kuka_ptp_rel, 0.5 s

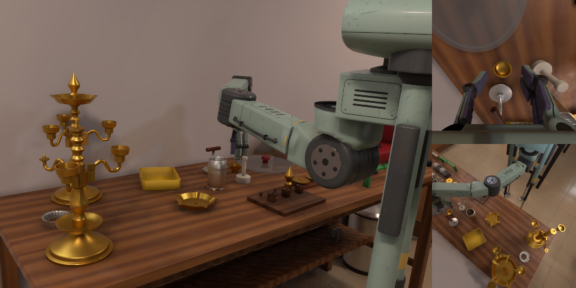R joints 19 97 92 51 83 94 61, 710 -473 78, 0 1 -100, -76 65 1, 66. Torso joints 597. Base. Camera 42 813 467, 49 -84 -24, -85 -52 6

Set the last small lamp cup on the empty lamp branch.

PTP_REL {A1 -0.02, A2 -0.92, A3 0.38, A4 0.00, A5 0.42, A6 -0.88, A7 0.40}
